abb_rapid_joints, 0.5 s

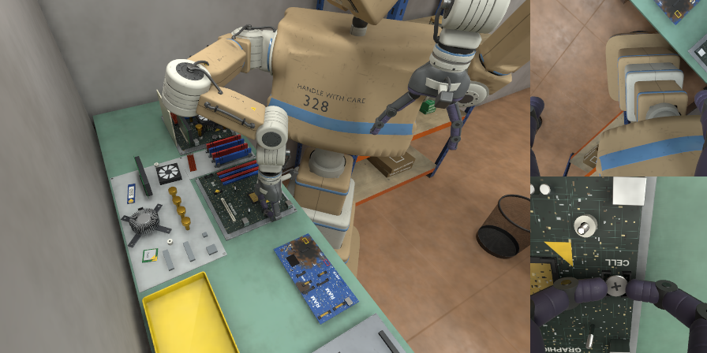R joints 99 13 -111 118 -70 -3 149, 297 -131 11, 0 0 -100, 71 70 0, 13, tips 0 -17 129, 0 13 130. L joints 161 17 -112 108 -69 63 -90, 280 154 352, 0 0 -100, 0 -100 0, 126, tips 0 75 146, 0 -74 147. Torso joints 457. Base. Camera 837 1 719, -68 -18 -71, -29 96 3
T_ROB_R: MoveAbsJ [98.5,12.6,-110.8,117.6,-69.7,-3.2,148.7], vmax, fine, tool0;
T_ROB_R: g_MoveTo 13.3;
T_ROB_R: Set_thumb [0.0,-16.8,129.4];
T_ROB_R: Set_index [0.0,13.0,130.3];
T_ROB_L: MoveAbsJ [161.0,16.7,-111.6,108.1,-69.2,62.6,-89.9], vmax, fine, tool0;
T_ROB_L: g_MoveTo 126.1;
T_ROB_L: Set_thumb [0.0,74.6,146.0];
T_ROB_L: Set_index [0.0,-74.0,146.6];
Set_torso [456.8];
Set_base [0.0,0.0,0.0];

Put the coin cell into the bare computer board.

T_ROB_R: MoveAbsJ [98.5,12.5,-110.8,118.0,-69.9,-3.5,149.2], vmax, fine, tool0;
T_ROB_R: g_MoveTo 19.6;
T_ROB_R: Set_thumb [0.0,-20.8,130.0];
T_ROB_R: Set_index [0.0,17.4,131.0];
T_ROB_L: MoveAbsJ [161.2,16.9,-111.4,108.3,-69.2,62.6,-89.6], vmax, fine, tool0;
Set_base [0.1,0.0,0.0];
